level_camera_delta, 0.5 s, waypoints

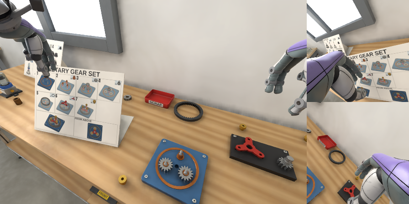R 252 152 224, 0 100 0, 19 0 98, 55, tips 15 11 124, 24 82 126, 6 82 125, -10 40 66. L -301 162 377, -1 100 0, 33 0 -95, 28, tips 15 -25 125, 24 -68 126, 6 -68 125, -10 -40 66. Base. Head 26 36. Camera 496, 0 59 81, 100 0 0

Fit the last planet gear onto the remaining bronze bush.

R499500501500500500501t500500500i500500500m500500500r500500500 L499501501500500500499t500501500i500500500m500501500r500500500 B532551499
